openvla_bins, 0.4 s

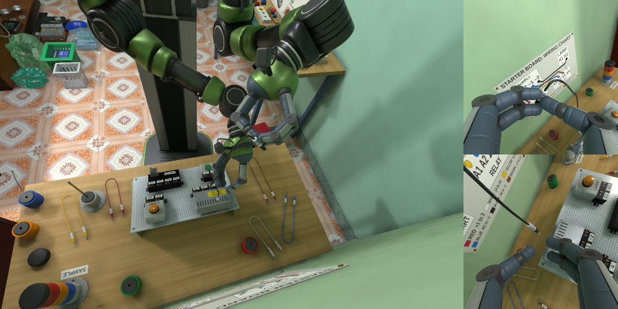R -18 87 625, -32 90 29, -71 -43 56, 16, tips 0 -17 145, 12 16 146, -12 16 146. L 47 -19 368, -22 97 -14, -88 -14 46, 0, tips 0 8 130, 12 -8 132, -12 -5 130. Base. Camera 801, 13 -50 -86

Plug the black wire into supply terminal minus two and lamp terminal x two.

133 130 127 126 139 150 32 128 128 128 128 128 128 128 128 128 128 128 128 128 128 128 0 128 128 128 128 128 128 128 128 128 128 128 128
